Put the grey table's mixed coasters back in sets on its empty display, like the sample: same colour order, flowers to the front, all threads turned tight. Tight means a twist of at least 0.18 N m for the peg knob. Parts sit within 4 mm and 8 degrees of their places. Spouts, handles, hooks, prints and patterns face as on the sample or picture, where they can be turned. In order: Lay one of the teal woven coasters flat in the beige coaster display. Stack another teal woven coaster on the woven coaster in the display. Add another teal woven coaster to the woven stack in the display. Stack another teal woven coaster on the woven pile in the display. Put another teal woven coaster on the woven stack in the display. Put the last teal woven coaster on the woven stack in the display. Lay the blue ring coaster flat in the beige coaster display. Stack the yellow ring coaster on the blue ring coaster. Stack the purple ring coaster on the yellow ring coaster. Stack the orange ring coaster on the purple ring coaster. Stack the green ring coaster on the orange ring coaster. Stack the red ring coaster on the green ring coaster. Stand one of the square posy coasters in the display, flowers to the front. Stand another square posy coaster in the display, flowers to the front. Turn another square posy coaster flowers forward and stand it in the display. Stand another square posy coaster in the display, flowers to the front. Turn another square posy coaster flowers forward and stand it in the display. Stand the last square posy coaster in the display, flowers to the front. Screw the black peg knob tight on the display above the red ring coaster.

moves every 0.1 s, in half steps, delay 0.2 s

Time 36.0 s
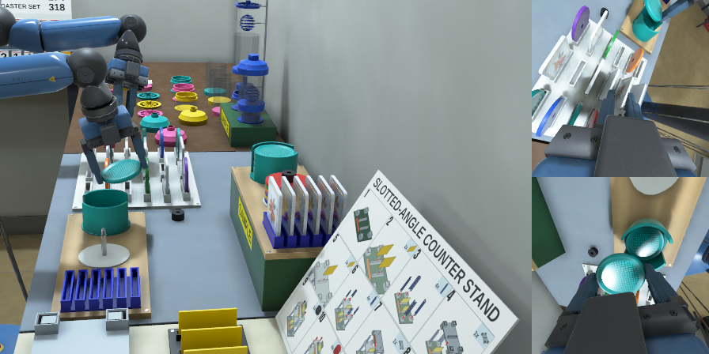C522 R428634574516598511406518472084e340578556 L414624652502581441409477465022e335577666

R477524477489518520500 L451530581516524475500
R489524490494508510500 L468534552512516482500
R497520497 L484528527508510492500
R500512500 L496520509
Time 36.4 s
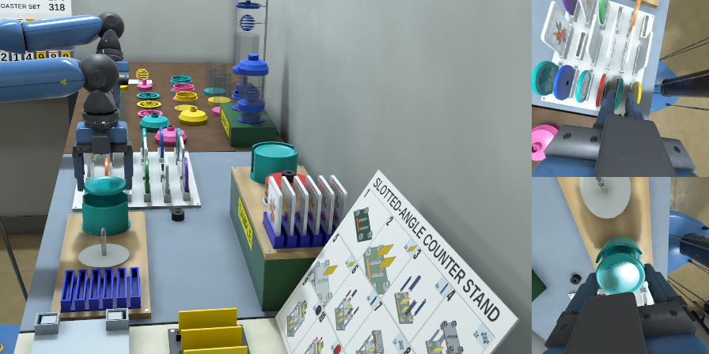C522 R423639568500600500401500486084e344578556 L403631670510586450402499480022e326578664

hold
R500502500
L500500500
hold
